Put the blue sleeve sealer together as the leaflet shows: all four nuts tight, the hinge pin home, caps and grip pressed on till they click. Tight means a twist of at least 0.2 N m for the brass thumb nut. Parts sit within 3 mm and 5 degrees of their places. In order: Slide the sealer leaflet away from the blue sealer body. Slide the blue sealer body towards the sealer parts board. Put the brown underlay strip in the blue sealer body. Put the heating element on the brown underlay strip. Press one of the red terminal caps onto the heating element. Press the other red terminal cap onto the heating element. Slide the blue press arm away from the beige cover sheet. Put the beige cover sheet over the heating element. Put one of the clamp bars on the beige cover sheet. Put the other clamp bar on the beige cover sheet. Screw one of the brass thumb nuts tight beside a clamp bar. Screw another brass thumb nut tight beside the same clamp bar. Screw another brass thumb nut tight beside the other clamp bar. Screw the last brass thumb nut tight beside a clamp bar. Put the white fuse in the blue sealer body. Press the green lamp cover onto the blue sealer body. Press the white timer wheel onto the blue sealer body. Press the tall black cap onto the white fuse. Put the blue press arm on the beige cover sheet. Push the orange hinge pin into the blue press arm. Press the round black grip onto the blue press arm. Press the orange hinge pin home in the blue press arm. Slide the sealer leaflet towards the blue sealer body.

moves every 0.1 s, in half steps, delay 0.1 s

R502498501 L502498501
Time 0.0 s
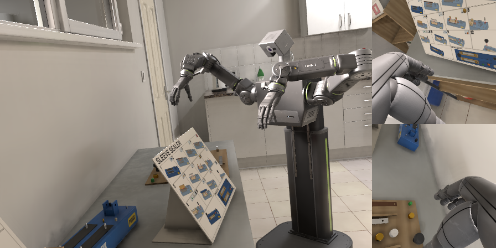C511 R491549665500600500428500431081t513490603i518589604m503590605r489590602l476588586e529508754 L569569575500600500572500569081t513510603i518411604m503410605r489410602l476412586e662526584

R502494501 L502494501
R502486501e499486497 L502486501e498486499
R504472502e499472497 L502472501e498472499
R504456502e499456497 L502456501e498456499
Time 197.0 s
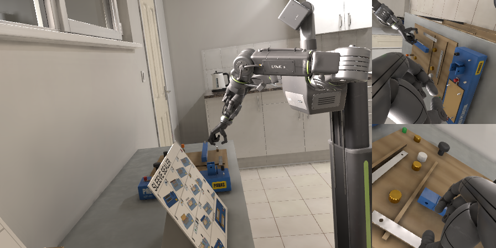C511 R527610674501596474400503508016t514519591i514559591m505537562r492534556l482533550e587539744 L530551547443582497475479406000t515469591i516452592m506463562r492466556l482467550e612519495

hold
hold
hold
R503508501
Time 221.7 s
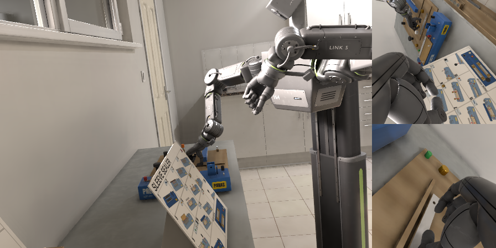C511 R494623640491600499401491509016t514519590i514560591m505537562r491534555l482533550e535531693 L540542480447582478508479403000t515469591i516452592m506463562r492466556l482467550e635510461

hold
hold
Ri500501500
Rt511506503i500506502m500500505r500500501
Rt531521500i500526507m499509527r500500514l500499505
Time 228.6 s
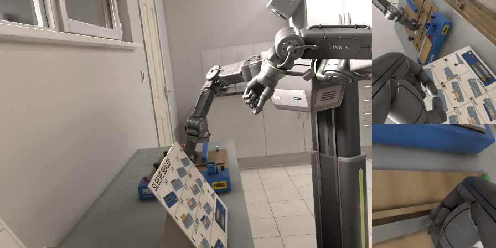C511 R493625643519597513427523436000t517537567i515540605m505536562r492533556l481533551e538528695 L540542481447582478508479403000t515469591i516452592m506463562r492466556l482467550e635510461

R499498490504456481500e463498472
R499498490504456481500
R499498490504456481500
R499500492504456481500
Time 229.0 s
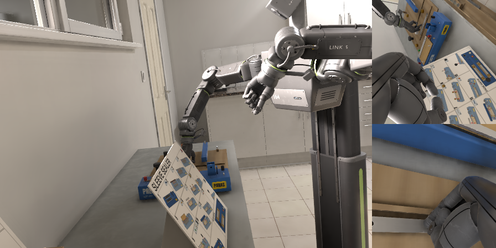C511 R493624642525594521449532420000t517537567i515540605m505536562r492533556l481533551e532527691 L540542481447582478508479403000t515469591i516452592m506463562r492466556l482467550e636509461

R499500492504456481500
R499498492504458483500
R501498492504462485500
R501498494503470488500
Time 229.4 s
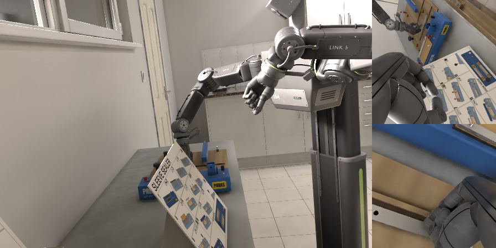C511 R492624640529591531475538411000t517537567i515540605m505536562r492533556l481533551e526529686 L540542481447582478508479403000t515469591i516452592m506463562r492466556l482467550e636509461

R502498496503478492500
R502498498501488494500
hold
hold
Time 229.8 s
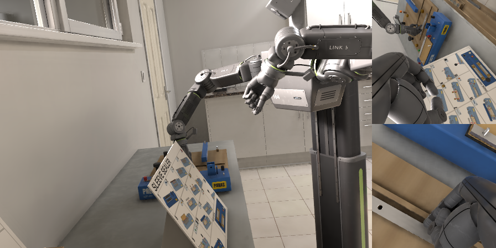C511 R492624640529588537491541409000t517537567i515540605m505536562r492533556l481533551e523530682 L540542481447582478508479403000t515469591i516452592m506463562r492466556l482467550e636509461

hold
R500510498
R500520498
R502522498
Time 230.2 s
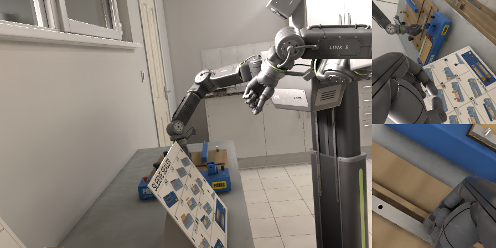C511 R492625639530588537492541409000t517537567i515540605m505536562r492533556l481533551e523530682 L540542481447582478508479403000t515469591i516452592m506463562r492466556l482467550e636509461

R502518498
R502510500
hold
hold
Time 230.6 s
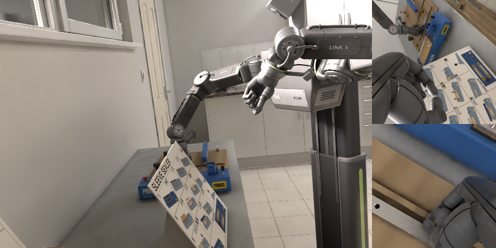C511 R492628639530588537492541409000t517537567i515539604m505536562r492533556l481533551e522532680 L540542481447582478508479403000t515469591i516452592m506463562r492466556l482467550e636509461

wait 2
R502502500i500502501
hold
R502502502
R502500504i499503501
hold
R502500504i499503501
